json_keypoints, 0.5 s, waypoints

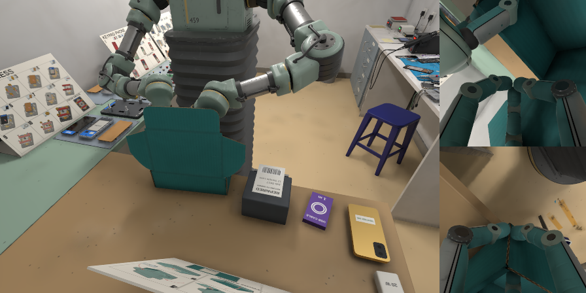R 405 -58 28, 4 0 -100, -34 94 -1, 5, tips 0 -12 142, 2 3 143, -13 9 144. L 500 -29 124, 18 -73 -66, 11 68 -72, 3, tips 0 10 141, 7 -5 146, -10 -3 145. Base. Camera 984 330 555, -75 -26 -61, -29 95 -4
{"right": {"points": [400.8, -58.2, 148.2, 409.7, -69.8, 28.5, 401.2, -46.2, 28.2], "thumb": [0.0, -12.3, 142.1], "index": [2.4, 2.9, 142.6], "middle": [-12.9, 8.6, 143.8]}, "left": {"points": [478.8, 58.2, 203.3, 501.2, -21.5, 115.7, 498.6, -37.3, 132.4], "thumb": [0.0, 9.9, 141.0], "index": [7.1, -5.1, 145.5], "middle": [-9.6, -3.2, 144.6]}, "base": [0.0, 0.0, 0.000]}

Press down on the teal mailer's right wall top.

{"right": {"points": [412.9, -56.9, 147.5, 421.1, -67.5, 27.7, 413.7, -46.5, 27.4], "thumb": [1.0, -10.0, 141.0], "index": [-9.7, 1.3, 135.9], "middle": [1.6, 7.0, 137.0]}, "left": {"points": [457.6, 173.5, 257.8, 476.8, 124.6, 148.4, 468.0, 94.6, 166.1], "thumb": [0.0, 28.1, 145.2], "index": [6.9, -5.3, 147.5], "middle": [-12.2, -5.5, 147.1]}}
